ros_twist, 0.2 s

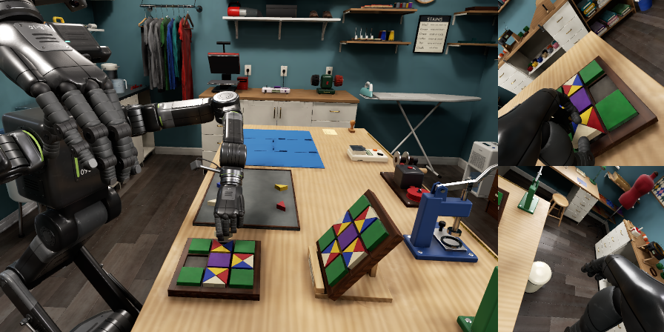R 556 -398 417, 0 0 -100, 100 0 0, 96, tips 15 -12 123, 21 106 124, 4 106 125, -13 107 122, -28 104 102. L 493 19 47, 2 -4 -100, -37 93 -4, 11, tips 17 -28 107, 18 -64 109, 6 -44 69, -10 -41 61, -21 -40 55. Camera 854 -631 540, -38 85 -36, 91 41 2

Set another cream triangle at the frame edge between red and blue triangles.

right_twist: {linear: {x: 0.000, y: 0.000, z: 0.000}, angular: {x: 0.00, y: 0.00, z: 0.00}}
right_gripper: {position: 0.096}
right_thumb: {thumb_x: 0.000, thumb_y: 0.000, thumb_z: 0.000}
right_index: {index_x: 0.000, index_y: 0.000, index_z: 0.000}
right_middle: {middle_x: 0.000, middle_y: 0.000, middle_z: 0.000}
right_ring: {ring_x: 0.000, ring_y: 0.000, ring_z: 0.000}
right_little: {little_x: 0.000, little_y: 0.000, little_z: 0.000}
left_twist: {linear: {x: -0.001, y: -0.001, z: -0.035}, angular: {x: -0.04, y: 0.01, z: 0.01}}
left_gripper: {position: 0.008}
left_thumb: {thumb_x: 0.000, thumb_y: 0.000, thumb_z: 0.000}
left_index: {index_x: 0.000, index_y: 0.000, index_z: 0.000}
left_middle: {middle_x: 0.000, middle_y: 0.000, middle_z: 0.000}
left_ring: {ring_x: 0.000, ring_y: 0.000, ring_z: 0.000}
left_little: {little_x: 0.000, little_y: 0.000, little_z: 0.000}
